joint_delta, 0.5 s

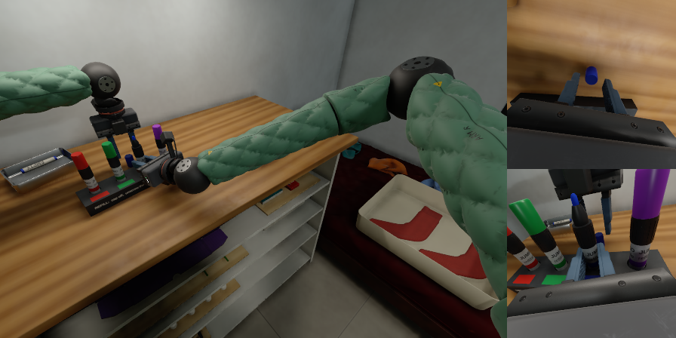R joints 100 13 -113 112 -11 -40 -66, 700 311 57, 53 83 -17, 84 -54 0, 20. L joints 106 60 -105 104 97 -87 -99, 762 378 51, 0 0 -100, 60 -80 0, 40. Torso joints 442. Base. Camera 149 3 437, 80 -1 -60, -1 -100 0

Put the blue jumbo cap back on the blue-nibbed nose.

R500500500500500500500480 L481500492502484522502500 B500500500
